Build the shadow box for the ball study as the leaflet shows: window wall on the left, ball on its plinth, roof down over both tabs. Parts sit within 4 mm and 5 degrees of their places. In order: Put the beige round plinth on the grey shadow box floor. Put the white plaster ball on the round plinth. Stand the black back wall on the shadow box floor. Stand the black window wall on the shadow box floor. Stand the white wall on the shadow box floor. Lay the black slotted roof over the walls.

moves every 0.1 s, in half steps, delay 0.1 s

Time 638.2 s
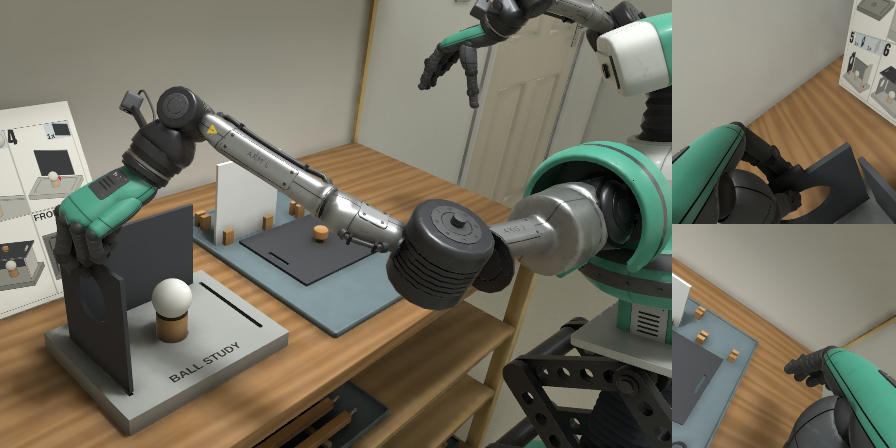C528 R562575531500600500432500574096t515488623i521606624m504606625r487607622l472604602e647544563 L437610413489599505574505568000t517462625i523446626m508447625r490458556l478459551e539583396

L501508498
L504510495502500501500
L506510496503500503500
L506508496
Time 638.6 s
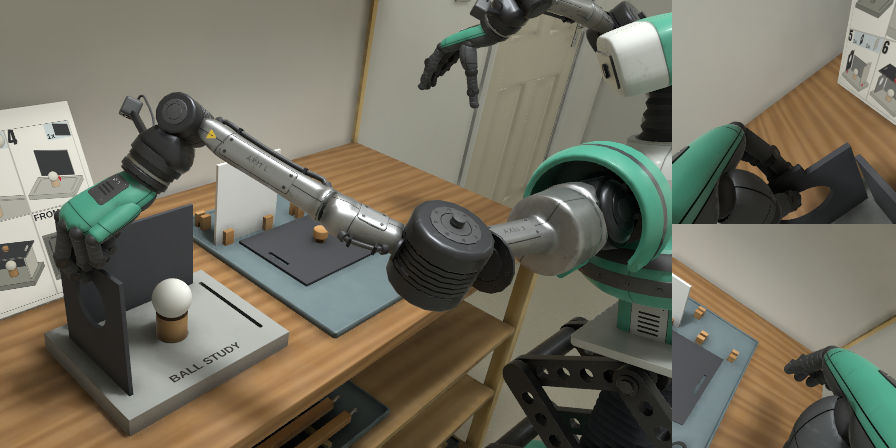C528 R563575531500600500432500574096t515488623i521606624m504606625r487607622l472604602e647544563 L437611412489599506574504568000t517462625i523446626m508447625r490458556l478459551e539584396

L505508493501500503500
L506508496503502503500
L506510496
L506508496501500503500
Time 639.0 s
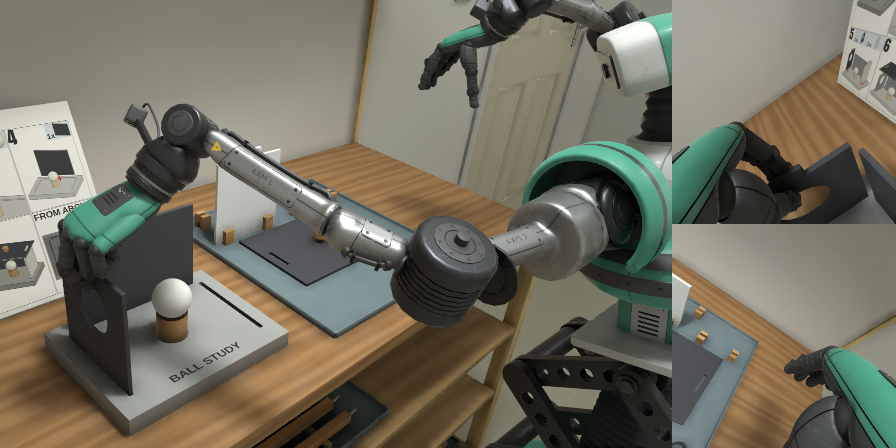C528 R563575531500600500432500574096t515488623i521606624m504606625r487607622l472604602e647544563 L438613411487599507574505567000t517462625i523446626m508447625r490458556l478459551e541588394

L503506497502500501500
L501504498
hold
hold
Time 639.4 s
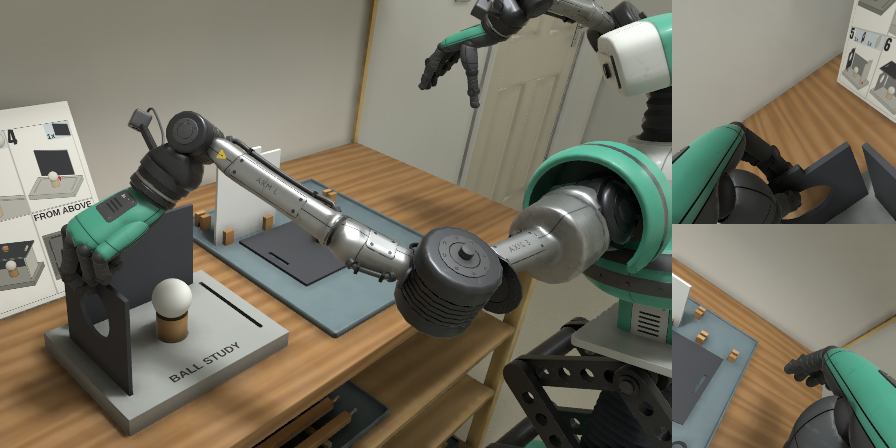C528 R563575531500600500432500574096t515488623i521606624m504606625r487607622l472604602e647544563 L439614411486599509574505567000t516462625i523446626m508447625r490458556l478459551e541590393

Lt502480492i498511495m498509495
Lt500495499i500503499m500502499
L500500500t500501500i500499500m500499500
L500496500t500501500i500499500m500499500
L498476499t500501500i500498500m500498500
L500452500t500502500i500498500m500498500
